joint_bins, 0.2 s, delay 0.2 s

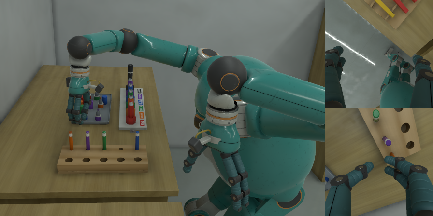R joints 130 38 -76 75 102 -94 1, 558 12 131, 2 4 -100, 41 91 5, 20, tips 0 -19 146, 12 18 147, -12 18 147. L joints 110 147 -62 120 -59 105 -49, 239 498 215, 0 0 -100, 57 -82 0, 126, tips 0 75 145, 12 -74 147, -12 -74 147. Torso joints 344. Base. Camera 434 1098 653, -12 -91 -40, -99 11 5

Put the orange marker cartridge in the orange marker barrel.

128 125 128 123 128 127 126 41 128 128 128 128 128 128 128 128 128 128 128 128 128 128 128 128 255 128 128 128 128 128 128 128 128 128 128 128 128 128
